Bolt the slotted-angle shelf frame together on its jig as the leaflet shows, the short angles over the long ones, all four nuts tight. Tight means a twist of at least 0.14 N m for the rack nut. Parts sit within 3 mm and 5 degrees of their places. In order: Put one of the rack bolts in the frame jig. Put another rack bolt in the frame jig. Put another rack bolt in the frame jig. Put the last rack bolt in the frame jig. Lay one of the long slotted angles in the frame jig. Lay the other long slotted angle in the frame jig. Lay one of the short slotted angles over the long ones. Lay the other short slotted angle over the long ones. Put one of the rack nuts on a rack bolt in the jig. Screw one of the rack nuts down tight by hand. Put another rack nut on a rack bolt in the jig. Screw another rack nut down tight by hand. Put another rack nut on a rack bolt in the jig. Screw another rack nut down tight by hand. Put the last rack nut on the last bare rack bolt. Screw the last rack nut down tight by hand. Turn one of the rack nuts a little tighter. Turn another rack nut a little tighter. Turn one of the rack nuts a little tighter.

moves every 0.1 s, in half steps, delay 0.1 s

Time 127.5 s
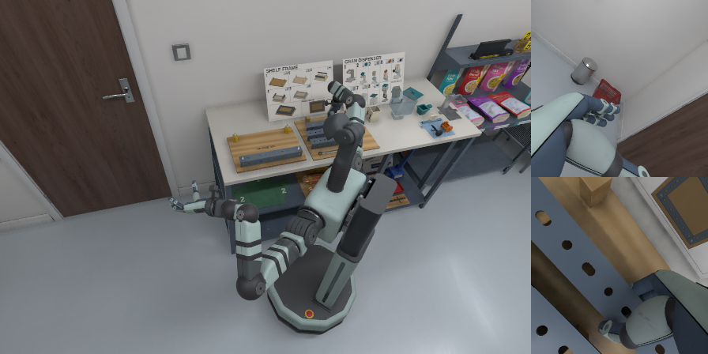C550 R612806605517575436480566572008t513527605i518546605m504548605r489545602e617732555 L437726419445505583578466553081t513510603i518411604m503411605r489410602e497748346

Ri498487494r501495498
Ri496488495m501495498
hold
hold
R501494498
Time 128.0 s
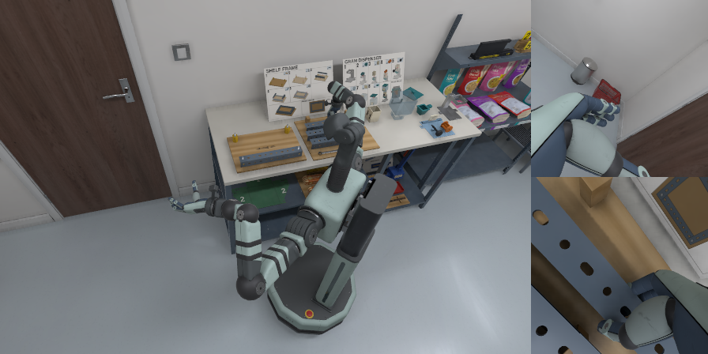C550 R612807605517575436480566572006t513526604i518544604m504546604r489543602e617732555 L437726419445505583578466553081t513510603i518411604m503411605r489410602e497748346

hold
hold
hold
R498484499
R498470499
R500452500t502531485r501495497
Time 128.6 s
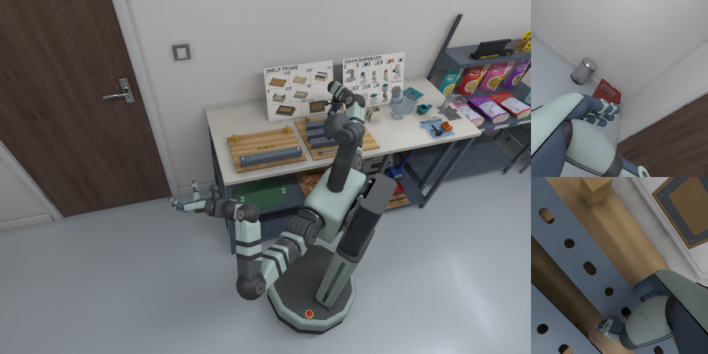C550 R612805605517575436479566572006t513526604i515544604m504546604r489543602e616731555 L437726419445505583578466553081t513510603i518411604m503411605r489410602e497748346

R500436500
R497418497502498501500
R492410494502494501500
R478426480500480500500r500497499
R464452468500466500500
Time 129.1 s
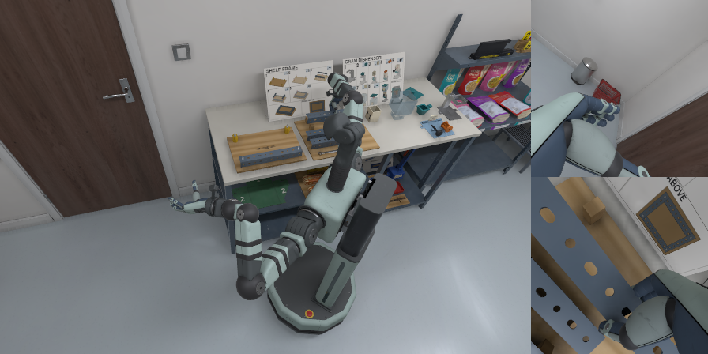C550 R611787605519575437476566572006t512526604i515544604m504546604r490542601e609722551 L437726420445505583578466553081t513510603i518411604m503411605r489410602e497748346

R456476462500458500500
R455490461500456500500
R455496461500456500500
R455496461500456500500
R454496458500454500500
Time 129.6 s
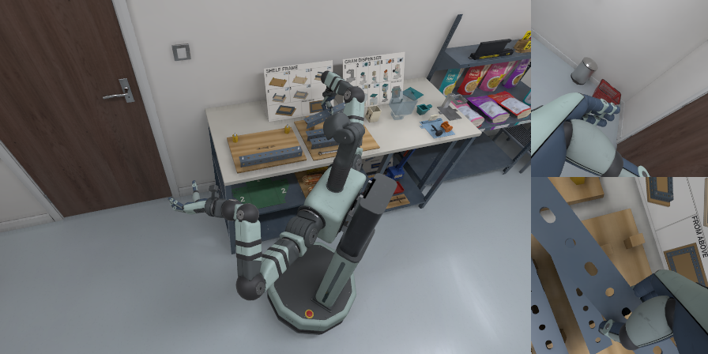C550 R601783596540575448453566559006t512526604i515544604m504546604r489542601e609714545 L437726419445505583578466553081t513510603i518411604m503411605r489410602e497748346

R454496458499456502500
R456496459500456503500
R457496461500456503500
R456496459500456500500e496488486
R456496459500456500500e492490488
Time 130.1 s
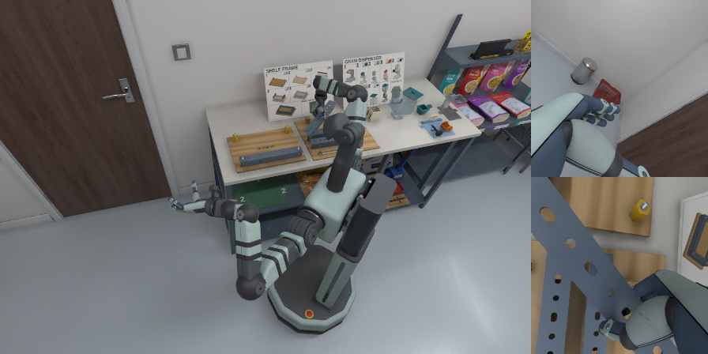C550 R589783586558575469433566534006t512526604i515544604m504546604r489542601e609708539 L437726419445505583578466553081t513510603i518411604m503411605r489410602e497748346

R457498461499456502500e490488484
R457496461499456502500
R457496458500456500500
R457496458500456500500
R459496459499454502500
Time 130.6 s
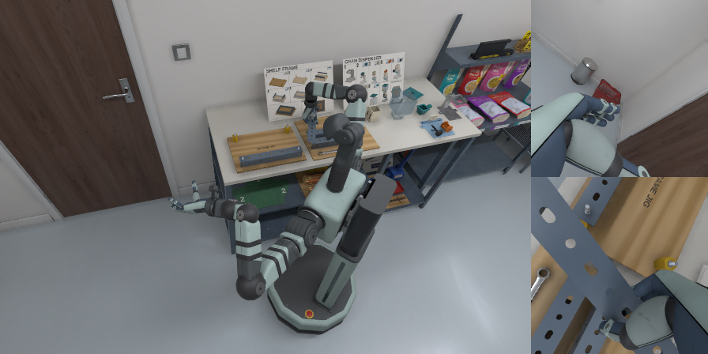C550 R577783577566575495425566504006t512526604i515544604m504546604r489542601e606705535 L437726419445505583578466553081t513510603i518411604m503411605r489410602e497748346

R460496460500454503500
R460498463500456503500
R458496466499456502500
R456498472500456500500
R455498479500456500500
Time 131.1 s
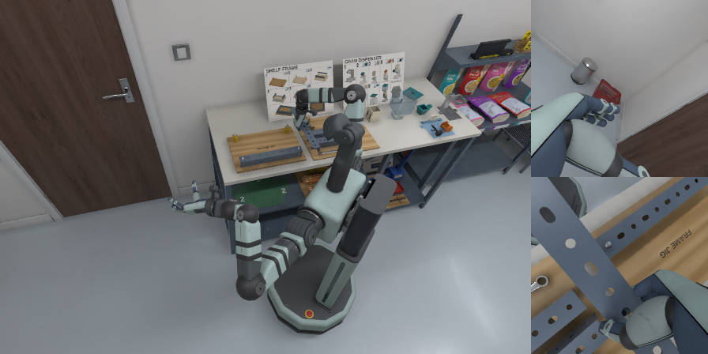C550 R565782568562575522430566473006t512526604i515544604m504546604r489542601e602701530 L437726419445505583578466553081t513510603i518411604m503411605r489410602e497748346

R453498488499456502500
R453496495499456502500e466502498
R452496500499456502500
R451498504500456500500
R450498508500456500500
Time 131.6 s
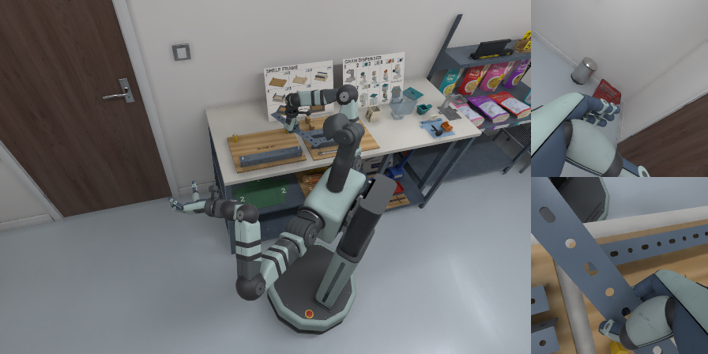C550 R551782566547576545447565446006t512526604i515544604m504546604r489542601e593701528 L437726419445505583578466553081t513510603i518411604m503411605r489410602e497748346

R448496510499456502500
R450496508499456502500t502531485m499495498r501496498
R451498510502454501500
R451498510502454501500
R450496511499456502500m500496499
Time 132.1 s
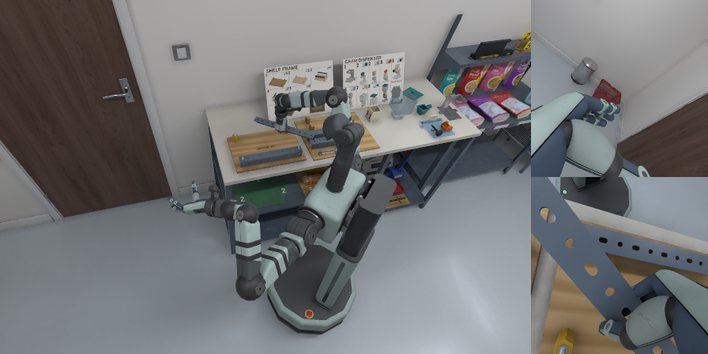C550 R535783569522575562477566428006t512526604i515544604m503546604r489542601e580702524 L437726419445505583578466553081t513510603i518411604m503411605r489410602e497748346

R450496511499456502500
R452498512500456500500
R453498511500456500500
R453496511500456503500
R460496509500462503500
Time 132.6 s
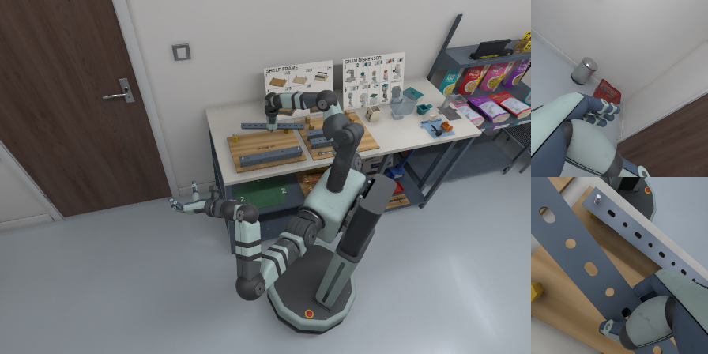C550 R521783572498576565505565424006t512526604i515544604m503546604r490542601e572705523 L437726419445505583578466553081t513510603i518411604m503411605r489410602e497748346

R471496507500472500500
R485496503500484500500
hold
hold
hold
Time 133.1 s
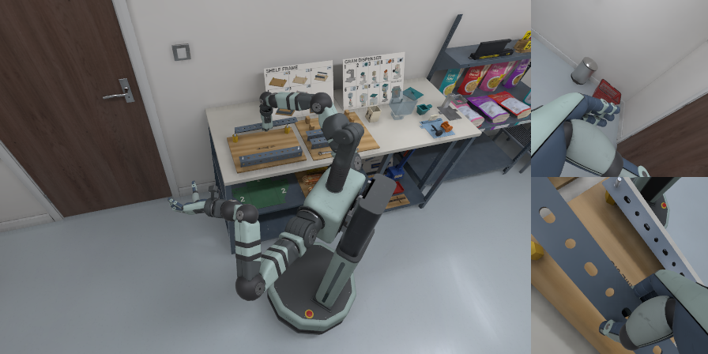C550 R513783574484576563521565427006t512526604i515544604m503546604r490542601e568707522 L436726419445505583578466553081t513510603i518411604m503411605r489410602e497748346

hold
hold
R506498502
R506500502t501532485m501497499
hold
hold
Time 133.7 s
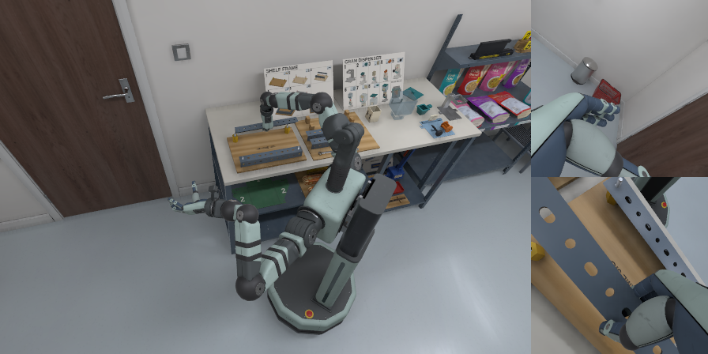C550 R514783574484576563521565427006t511526604i515544604m503546604r490543602e568707523 L437726419445505583578466553081t513510603i518411604m503411605r489410602e497748346

hold
R494502513501500506500e492508504
R483508530502498510500e486516512
R480514538502496510500
R480520538501496508500
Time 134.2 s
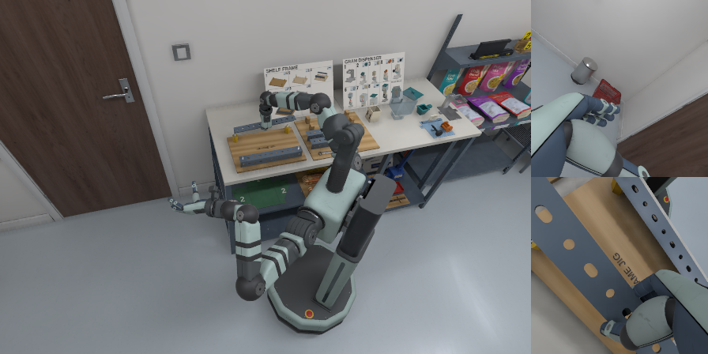C550 R511785578480574564519567428006t510527604i515544604m503547604r489543602e567709524 L437726419445505583578466553081t513510603i518411604m503411605r489410602e497748346

R485528531501498506500t504532485m500496499
R492534522
R497534510500500503500
R500532503
R503528497e489512501
